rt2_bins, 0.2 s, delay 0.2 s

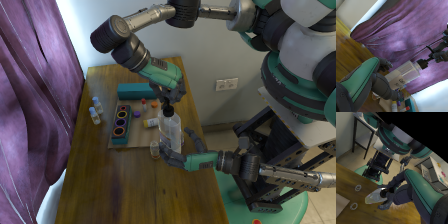R 450 -11 1099, 0 -2 -100, -97 23 0, 8, tips 16 33 125, 25 53 126, 7 57 125, -10 43 56, -22 42 51. L 443 13 952, 37 -93 2, -93 -37 -1, 80, tips 15 0 124, 21 -95 125, 4 -95 125, -12 -96 122, -28 -98 106. Base. Camera 548 428 1508, -15 -68 -72, -96 27 -6

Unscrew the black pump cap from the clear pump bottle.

0 128 128 128 128 128 128 255 128 128 128 128 128 128 128 128 128 128 128 128 128 128 128 135 110 128 129 128 129 83 128 125 128 128 129 128 128 131 128 128 131 128 127 128 127 128 128 128
